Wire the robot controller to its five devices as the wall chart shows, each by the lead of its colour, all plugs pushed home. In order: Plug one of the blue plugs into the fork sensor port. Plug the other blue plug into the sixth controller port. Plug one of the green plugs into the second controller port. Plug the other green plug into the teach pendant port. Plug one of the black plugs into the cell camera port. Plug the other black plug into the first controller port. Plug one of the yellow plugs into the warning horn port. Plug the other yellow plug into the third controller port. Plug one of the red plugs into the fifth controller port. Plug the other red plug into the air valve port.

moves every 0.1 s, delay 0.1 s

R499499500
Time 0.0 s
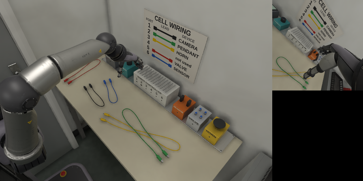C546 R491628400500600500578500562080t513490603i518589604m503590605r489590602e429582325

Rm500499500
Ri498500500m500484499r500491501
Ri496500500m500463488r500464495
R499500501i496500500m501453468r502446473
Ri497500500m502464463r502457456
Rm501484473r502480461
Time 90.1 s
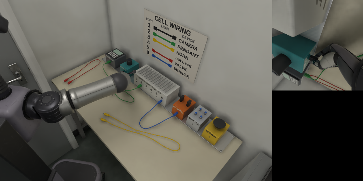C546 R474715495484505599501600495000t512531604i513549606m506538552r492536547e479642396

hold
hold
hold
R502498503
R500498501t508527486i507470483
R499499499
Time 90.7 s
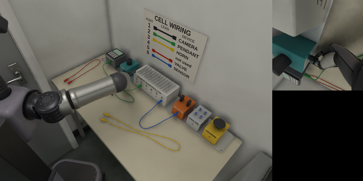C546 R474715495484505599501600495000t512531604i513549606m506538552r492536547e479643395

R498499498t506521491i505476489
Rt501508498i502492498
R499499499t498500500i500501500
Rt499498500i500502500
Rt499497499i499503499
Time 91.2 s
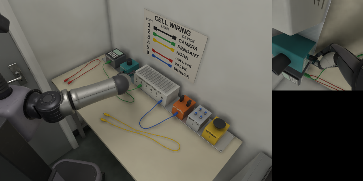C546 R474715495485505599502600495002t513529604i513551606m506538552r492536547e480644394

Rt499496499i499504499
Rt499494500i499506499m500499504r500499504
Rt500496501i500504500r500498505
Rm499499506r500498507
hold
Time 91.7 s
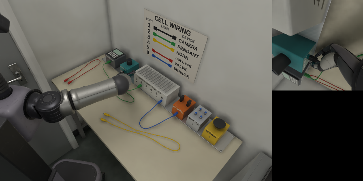C546 R473715495485505599502600495011t512523604i513556605m506537556r492534551e480644394

Rr500500503
Rm500500502r500500502
hold
Rm500500502
Rm500500502
R499498495
R500498486m500500502
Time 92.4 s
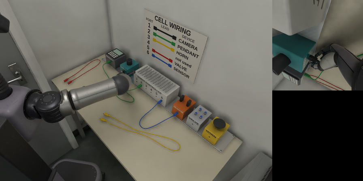C546 R473715494485505599502600495011t512523605i513557605m505536561r492533555e480644393

R499491476497500496500m500501501
R496480469491500491500m500501501
R489467468488499488500e508465477
R481458470487498488500e507466474
R478460475486498487500
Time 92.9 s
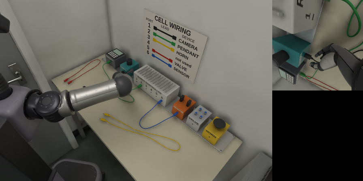C546 R470704482486519597515597483011t512523605i513557605m505537562r492533555e484635383

R479468481482498484500
R482477485481499483500
R483483488483500485500
R487488490489500490500
R492493493494500494500
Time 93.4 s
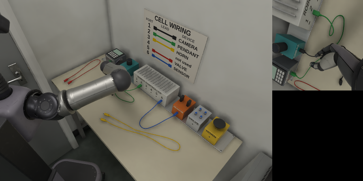C546 R463697476491542590533587463011t512523605i513557605m505537562r492533555e482626384

hold
hold
R499499500
hold
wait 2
B499498495
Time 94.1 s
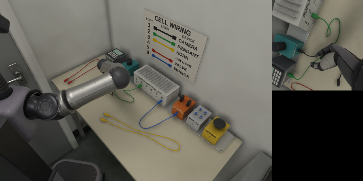C546 R463696476491544590534586462011t512523605i513557605m505537562r492533555e482625384

B497493481
B494487463
B492483451
B492482448
B494485457
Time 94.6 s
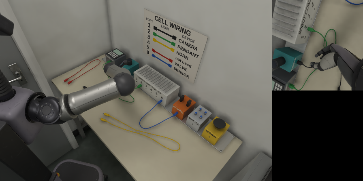C546 R485696459503544590529586458011t512523605i513557605m505537562r492533555e491625366

B496491473
hold
hold
hold
hold
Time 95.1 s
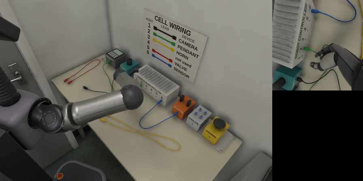C546 R491696453507544590527586456011t512523605i513557605m505537562r492533555e494625359

hold
hold
hold
hold
R498500501500498499500
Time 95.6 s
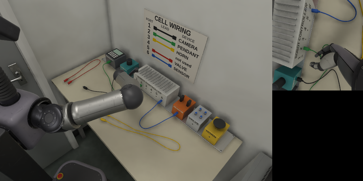C546 R491696452507544590527586456011t512523605i513557605m505537562r492533555e494625359

R493501505499491494500
R482503513497478485500e497499515
R466506522495462474500e493499528
R447511530493445464500e490502538
R427517532493432457500e485505547
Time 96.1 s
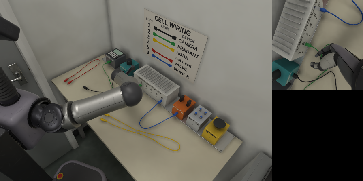C546 R482699459485549586562572469011t512523605i513557605m505537562r492533555e492624367

R408523530494423453500e481510552
R395528522497419452500e477517554
R390529512500421455500e475519550
R395527502503429461500e476522543
R410521496505441470500e478521534
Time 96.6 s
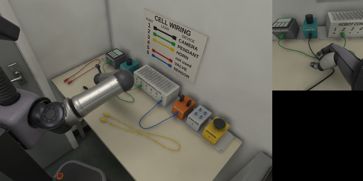C546 R439711466453578542579517559011t512523605i513557605m505537562r492533555e482630389

R433514493506457479500e484517523
R460508495504475489500e489511514
R482503496502489495500e496505505
hold
R498499499
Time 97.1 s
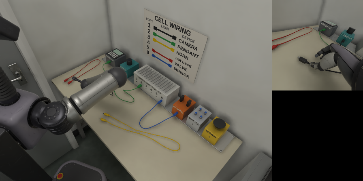C546 R422715464455585527552500585011t512523605i513557605m505537562r492533555e478635395

R499499500
hold
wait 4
R494501502
R489504505
R483508508
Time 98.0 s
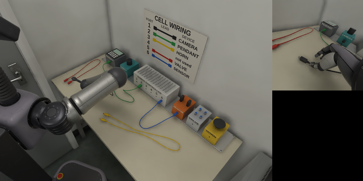C546 R421715464455585527552500585011t512523605i513557605m505537562r492533555e477635397

R482512509
R484515507
R489517505
R493515503501500500500
R497511502
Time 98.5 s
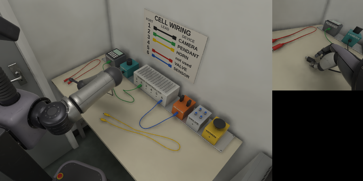C546 R415721467455585527552500585011t512523605i513557605m505537562r492533555e472640402

R498506500
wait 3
Rt500499500
hold
hold
R499500500t500505500i500495500
hold
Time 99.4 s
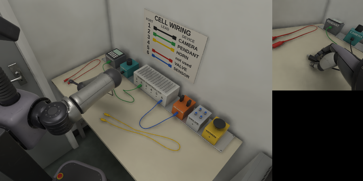C546 R415723468455585528552500585011t513523604i513557605m505537562r492533555e472642402

Ri500494500
Rt500505500i501494500
Rt499505500i500494500
Rt499502500i500498500
Rt500509496i501490496m500500499r500500499
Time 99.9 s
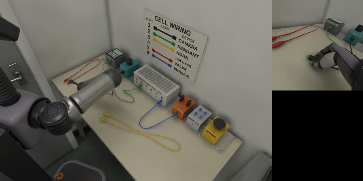C546 R415723468455585528552500585002t513528605i513550606m505537562r492533555e472642402

Rt501518493i503482492m500500497r500500498
Rt502521491i504480490r500500497
Rt500513495i502488495m500500497
Rt501511496i502491496m500500497r500500498
Ri502490497r500500498
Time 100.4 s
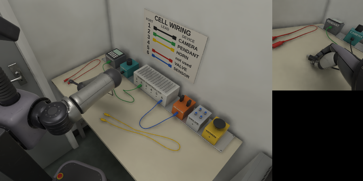C546 R415724468455585528552500585001t513529604i513549605m505537558r492534552e472642402

Rm500500497r500500498
Rt500510497r500500498
hold
Ri501489496m500500498r500500498
R499499500
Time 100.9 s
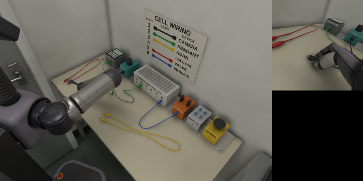C546 R415724468455585528552500585001t513529604i514549606m505537556r492534550e472642402

R499492500
R500483499t501510497m500501498r500501499
R504469499499502501500
R509459498496505502500
R517457497491512506500e510463485
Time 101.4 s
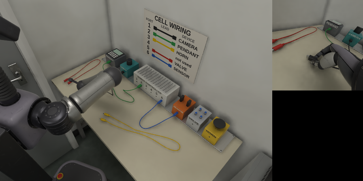C546 R416715468454585528554501584002t513529604i513549605m505538553r492534548e473635400

R524461495487519510500r500501499
R528471494485524513500t502513496i502487495
R530479493484526515500t502515495i503485494
R530486493485526517500t502518493i503483492r500501500
R531490493486526518500t502520492i503481491
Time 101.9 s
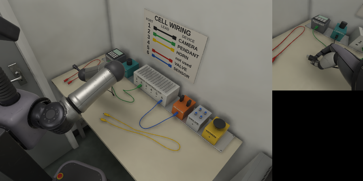C546 R427703465448581527575529560001t513529604i514548605m505538553r492536547e478624393

R531493493488526519500t502513495i502488495r500501499
R532495492489526520500t501510497i501490497
R532497492491526521500t502510497i499490496
R532498492492526521500
R532499491494527521500t502510497
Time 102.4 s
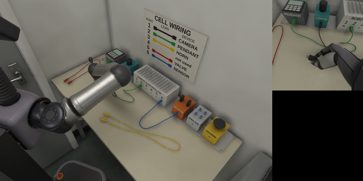C546 R440701463438570536578556527001t513529604i513549605m505538553r492537546e485624383

R531500491496527521500
R531501491498527522500
R532502492499526522500
R532503492501526522500
R531504492503526522500
